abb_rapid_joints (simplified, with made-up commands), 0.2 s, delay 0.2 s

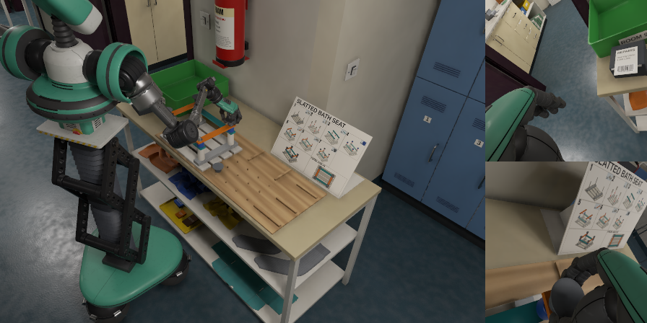R joints 6 32 -8 99 -4 -93 81, 439 -415 172, 1 0 -100, 30 -96 0, 28, tips 16 24 124, 24 68 124, 6 67 124, -10 42 56, -22 42 51. L joints 28 121 -54 138 58 -27 54, 329 379 331, 0 0 -100, -100 -1 0, 96, tips 15 12 123, 21 -106 124, 4 -106 125, -13 -107 122, -28 -104 102. Torso joints 420. Base. Camera -979 -984 1220, 72 26 -65, 35 -94 2
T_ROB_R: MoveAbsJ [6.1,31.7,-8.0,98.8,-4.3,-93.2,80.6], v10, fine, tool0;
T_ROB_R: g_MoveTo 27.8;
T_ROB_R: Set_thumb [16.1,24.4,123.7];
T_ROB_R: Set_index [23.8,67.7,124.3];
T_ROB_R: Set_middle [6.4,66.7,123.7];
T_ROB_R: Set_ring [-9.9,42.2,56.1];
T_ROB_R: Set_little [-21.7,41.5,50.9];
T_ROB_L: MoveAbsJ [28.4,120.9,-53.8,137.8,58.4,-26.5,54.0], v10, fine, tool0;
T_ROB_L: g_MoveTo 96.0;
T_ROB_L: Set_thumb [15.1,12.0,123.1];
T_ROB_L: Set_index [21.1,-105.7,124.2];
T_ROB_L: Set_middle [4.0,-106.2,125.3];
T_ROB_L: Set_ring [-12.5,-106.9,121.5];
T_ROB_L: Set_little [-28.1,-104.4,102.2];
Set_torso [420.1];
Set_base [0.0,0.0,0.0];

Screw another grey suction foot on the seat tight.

T_ROB_R: MoveAbsJ [12.5,26.3,-8.1,92.4,-9.9,-103.1,89.3], v150, fine, tool0;
T_ROB_R: g_MoveTo 30.5;
T_ROB_R: Set_thumb [16.3,22.7,123.9];
T_ROB_R: Set_index [24.1,69.8,124.8];
T_ROB_R: Set_middle [6.3,67.6,123.6];
T_ROB_R: Set_ring [-10.0,42.4,55.8];
T_ROB_R: Set_little [-21.3,41.5,50.8];
T_ROB_L: MoveAbsJ [28.5,121.0,-54.0,137.9,58.3,-26.4,54.1], v10, fine, tool0;
Set_base [-0.1,-0.1,0.0];
